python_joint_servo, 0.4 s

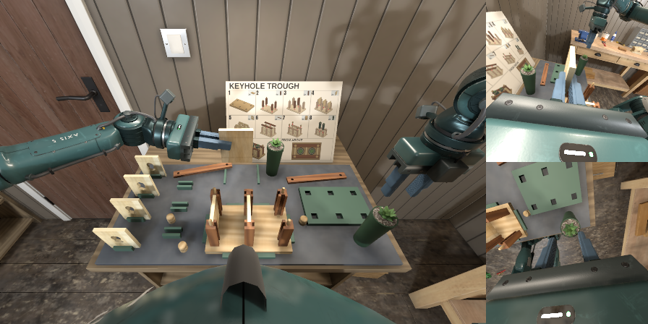R joints 97 77 -90 124 -85 95 -133, 356 -325 230, 0 0 -100, 0 -100 0, 42. L joints 71 50 -83 99 -24 41 95, 466 40 264, 0 -98 -20, -100 0 0, 8. Torso joints 446. Base. Head 0 45. Camera 111 0 556, 71 0 -71, 0 -100 0
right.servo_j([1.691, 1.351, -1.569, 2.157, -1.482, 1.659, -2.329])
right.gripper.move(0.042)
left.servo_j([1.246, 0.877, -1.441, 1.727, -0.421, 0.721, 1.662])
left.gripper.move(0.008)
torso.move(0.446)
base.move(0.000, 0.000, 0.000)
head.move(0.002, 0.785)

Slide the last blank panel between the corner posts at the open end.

right.servo_j([1.716, 1.109, -1.524, 2.108, -1.421, 1.693, -1.878])
left.gripper.move(0.000)
